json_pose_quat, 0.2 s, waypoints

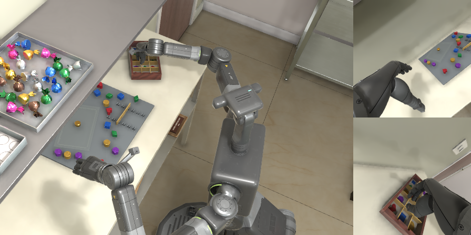R 561 -532 92, 6 -6 -100, 57 -82 9, 13, tips 15 33 124, 23 61 126, 6 61 125, -10 40 65, -22 39 58. L 495 239 265, 6 -17 -98, -94 33 -11, 96, tips 15 12 123, 21 -106 124, 4 -106 125, -13 -107 122, -28 -104 102. Base. Camera 217 907 1495, 5 -63 -77, -96 -24 13
{"right": {"position": [0.561, -0.532, 0.092], "rotation": [0.039, 0.954, 0.298, 0.020], "gripper": 0.013, "thumb": [0.015, 0.033, 0.124], "index": [0.023, 0.061, 0.126], "middle": [0.006, 0.061, 0.125], "ring": [-0.010, 0.040, 0.065], "little": [-0.022, 0.039, 0.058]}, "left": {"position": [0.495, 0.239, 0.265], "rotation": [0.027, 0.572, -0.815, 0.087], "gripper": 0.096, "thumb": [0.015, 0.012, 0.123], "index": [0.021, -0.106, 0.124], "middle": [0.004, -0.106, 0.125], "ring": [-0.013, -0.107, 0.122], "little": [-0.028, -0.104, 0.102]}, "base": [0.000, 0.000, 0.000]}

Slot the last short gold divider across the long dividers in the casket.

{"right": {"position": [0.554, -0.402, 0.092], "rotation": [0.032, 0.889, 0.457, 0.023], "thumb": [0.015, 0.032, 0.124], "middle": [0.006, 0.060, 0.125], "ring": [-0.010, 0.040, 0.066], "little": [-0.021, 0.039, 0.059]}, "left": {"position": [0.495, 0.239, 0.267], "rotation": [0.026, 0.573, -0.815, 0.087]}}
